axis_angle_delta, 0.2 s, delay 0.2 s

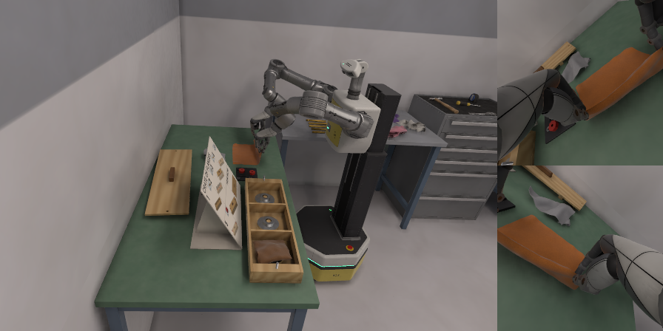R 543 -111 82, 0 0 -100, 100 0 0, 0, tips 18 44 132, 18 58 133, 7 48 68, -11 46 60. L 542 86 83, 1 0 -100, -99 10 -1, 0, tips 17 -41 136, 18 -57 136, 7 -48 68, -11 -47 60. Base. Camera 814 1566 866, -12 -85 -51, -99 10 7

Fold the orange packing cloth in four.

right position: 0.0 0.0 0.0; thumb: 0.2 2.2 -1.0; index: 0.4 -2.1 -1.0; middle: 0.0 -0.1 0.0; ring: 0.0 0.0 0.0
left gripper: 0.1; thumb: 0.4 -3.4 -1.5; index: 0.7 3.2 -1.5; middle: 0.0 0.0 0.0
base: 0.0 0.0 0.0
